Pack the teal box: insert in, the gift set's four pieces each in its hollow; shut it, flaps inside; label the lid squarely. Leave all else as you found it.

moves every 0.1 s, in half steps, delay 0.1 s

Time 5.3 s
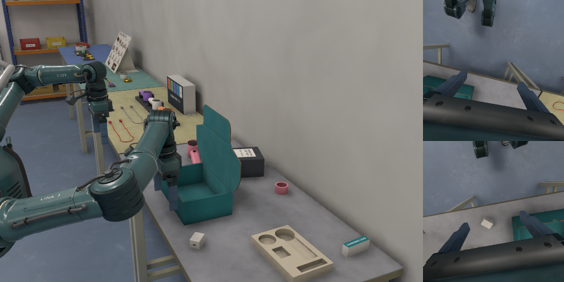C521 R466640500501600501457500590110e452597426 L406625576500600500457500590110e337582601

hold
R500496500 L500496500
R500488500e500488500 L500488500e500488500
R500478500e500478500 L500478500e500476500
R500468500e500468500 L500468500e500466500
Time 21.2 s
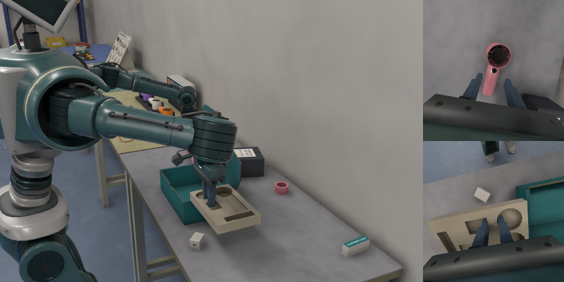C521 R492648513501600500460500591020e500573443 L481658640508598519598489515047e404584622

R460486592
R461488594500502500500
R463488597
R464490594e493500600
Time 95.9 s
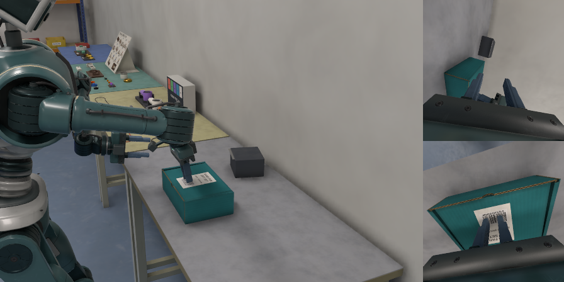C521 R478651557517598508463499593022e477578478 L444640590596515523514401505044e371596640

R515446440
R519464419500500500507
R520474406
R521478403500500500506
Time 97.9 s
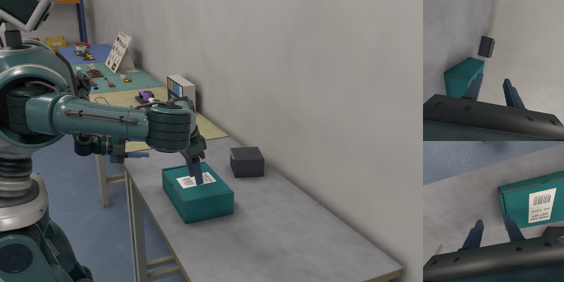C521 R486636520517598507463500593046e476569442 L444640590596515523514401505044e371596640

done
